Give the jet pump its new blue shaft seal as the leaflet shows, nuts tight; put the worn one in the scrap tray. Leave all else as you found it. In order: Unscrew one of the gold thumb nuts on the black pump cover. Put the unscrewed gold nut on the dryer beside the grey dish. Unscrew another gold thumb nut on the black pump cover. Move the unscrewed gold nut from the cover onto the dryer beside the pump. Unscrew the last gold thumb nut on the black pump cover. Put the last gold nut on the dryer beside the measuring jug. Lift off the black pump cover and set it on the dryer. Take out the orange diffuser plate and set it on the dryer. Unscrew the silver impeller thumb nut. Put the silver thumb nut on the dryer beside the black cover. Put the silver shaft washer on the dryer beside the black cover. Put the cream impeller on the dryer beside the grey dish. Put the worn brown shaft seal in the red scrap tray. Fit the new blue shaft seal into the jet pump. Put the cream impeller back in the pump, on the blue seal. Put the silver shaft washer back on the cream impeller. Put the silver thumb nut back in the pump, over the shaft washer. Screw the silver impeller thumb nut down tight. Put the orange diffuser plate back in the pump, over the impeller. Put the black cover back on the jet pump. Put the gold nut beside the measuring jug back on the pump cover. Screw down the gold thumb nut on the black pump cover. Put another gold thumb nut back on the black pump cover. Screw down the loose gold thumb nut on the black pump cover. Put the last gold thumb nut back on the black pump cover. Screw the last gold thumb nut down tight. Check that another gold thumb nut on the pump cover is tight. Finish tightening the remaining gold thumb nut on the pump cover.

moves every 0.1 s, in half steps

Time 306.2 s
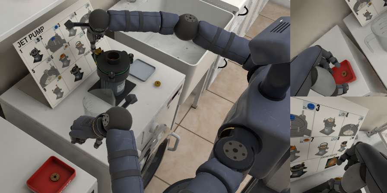C549 R469719501501600500477500597020t518522624i515571625m506543574r490541565l479539559e556677485 L479714383500600500587500451025t514481625i515426625m507457574r490460566l478461560e521687296

R518450516500488503500t502505500
R529456522500476503500t496499500e537468567
R524476516500468500500
R520494512500464500500
R522502515499466499500t499499500
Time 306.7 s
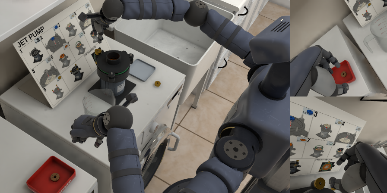C549 R475712505499600500457499590019t516523624i515571625m506543574r490541565l479539559e565672500 L480714384500600500587500451025t514481625i515426625m507457574r490460566l478461560e521687296

R531502523499468499500
R539500529500466500500
R543500531499464501500
R542500529499462501500
R540500528500462500500
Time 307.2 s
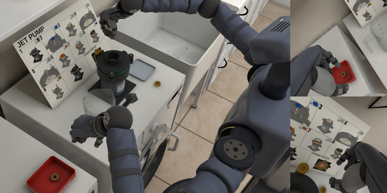C549 R485712513499600500428499569019t515523624i515571625m506543574r490541565l479539559e579673517 L480714384500600500587500451025t514481625i515426625m507457574r490460566l478461560e521687296

R539500529500464500500
R539500529500464500500e558506541
R538504528500462500500e553508535
R535512525499462499500e552516531
R529520522499464499500e543520525
